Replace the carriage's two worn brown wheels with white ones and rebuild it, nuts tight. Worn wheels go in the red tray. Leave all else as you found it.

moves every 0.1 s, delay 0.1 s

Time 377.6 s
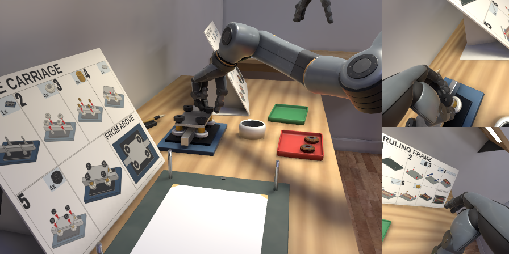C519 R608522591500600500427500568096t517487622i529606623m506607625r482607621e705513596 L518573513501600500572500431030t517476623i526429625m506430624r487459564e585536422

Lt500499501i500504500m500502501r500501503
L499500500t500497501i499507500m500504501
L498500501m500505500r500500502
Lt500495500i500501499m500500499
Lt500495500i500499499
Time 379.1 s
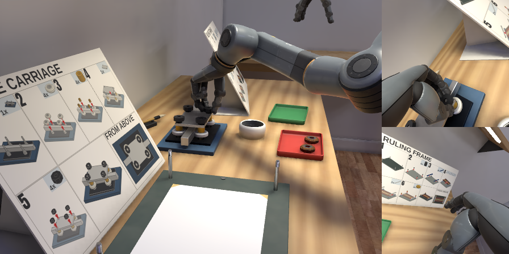C519 R608522591500600500427500568096t517487622i529606623m506607625r482607621e705513596 L517573514500600501571500429019t516472623i525436625m506437623r487460560e584535422

L500507498499509499500
L500507498499511499500r500499498
L500507498499512499500
L500507498500513499500
L500507498500514499500
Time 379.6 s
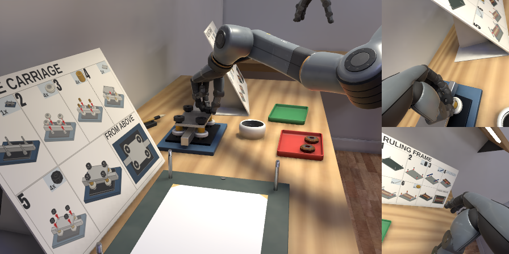C519 R608522591500600500427500568096t517487622i529606623m506607625r482607621e705513596 L517573514500600500556500417019t517472623i525436625m506437623r487458556e582532420

L500506498499514499500
L500506498499513499500
L499507498499513499500
L499507498499513499500
L500507498499513500500
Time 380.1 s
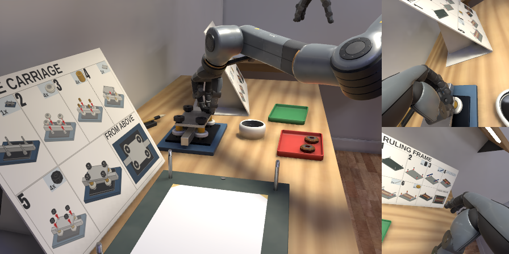C519 R608522591500600500427500568096t517487622i529606623m506607625r482607621e705513596 L517573514500600500534500406019t517472623i525436625m506437623r487458556e578528420

L499507498499513500500
L499506498499514499500
L499507497499514499500
L499507497500513499500
L499507498499513499500
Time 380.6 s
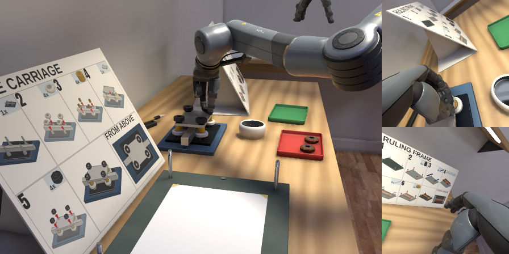C519 R608522591500600500427500568096t517487622i529606623m506607625r482607621e705513596 L517573514500600500509500400019t518471623i525435625m506437623r487458556e574525422

L499507498499513499500
L499506497499514499500
L499506497499514500500
L499507498499513500500t499476491i499517494r500499500
L500507498499513499500
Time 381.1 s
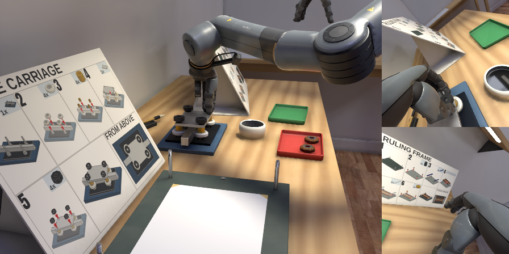C519 R608522591500600500427500568096t517487622i529606623m506607625r482607621e705513596 L517573514500600500487500401018t520471623i525435625m506437623r487458556e572523425

L500507498499510499500
L499501500500500500500
hold
Lt496476492m500508497
hold
